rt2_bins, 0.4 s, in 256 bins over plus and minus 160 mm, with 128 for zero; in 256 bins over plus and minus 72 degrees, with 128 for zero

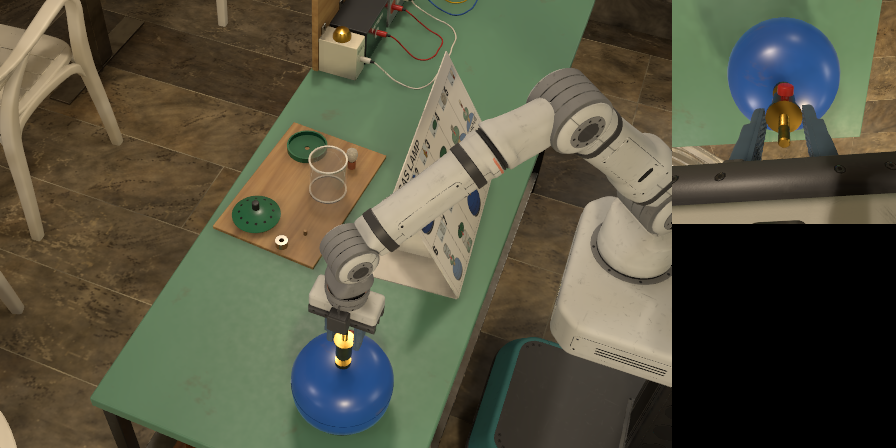R 484 442 206, 1 0 -100, -100 0 -1, 35. Base. Camera 227 1174 1414, 23 -60 -76, -93 -37 1

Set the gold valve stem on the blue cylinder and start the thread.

0 128 128 123 128 128 128 197 128 128 128
